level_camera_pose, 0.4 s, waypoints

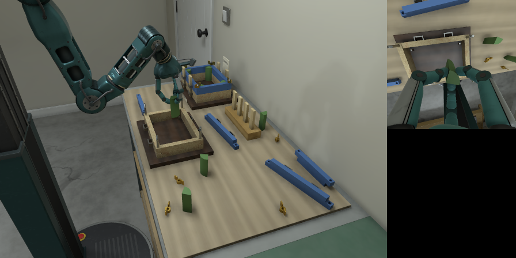R -80 496 925, 14 99 -10, -32 -5 -95, 17, tips 0 -15 151, 15 9 152, -15 9 152. Base. Camera 709, -1 56 83, 100 2 0
R480624481514599490468495405017t500500500i500500500m500500500 B500500500

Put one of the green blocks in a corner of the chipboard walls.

R453639508514599497507496400018t500525485i466481473m534482473
